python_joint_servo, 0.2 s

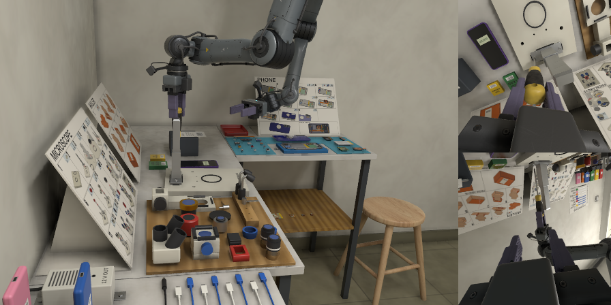R joints 21 35 -110 60 57 40 -120, 313 -114 190, 42 91 -6, -91 42 0, 46. L joints 9 4 -28 85 67 -97 134, 430 184 226, -2 3 -100, 11 99 3, 32. Torso joints 699. Base. Camera -113 1353 515, 28 -91 -31, -95 -31 5
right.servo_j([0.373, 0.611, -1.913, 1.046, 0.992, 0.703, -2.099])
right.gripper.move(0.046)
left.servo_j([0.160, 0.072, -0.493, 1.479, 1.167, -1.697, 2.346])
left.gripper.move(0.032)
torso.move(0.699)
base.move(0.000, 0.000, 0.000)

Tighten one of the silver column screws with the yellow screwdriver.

left.servo_j([0.159, 0.073, -0.491, 1.480, 1.166, -1.697, 2.343])
left.gripper.move(0.022)
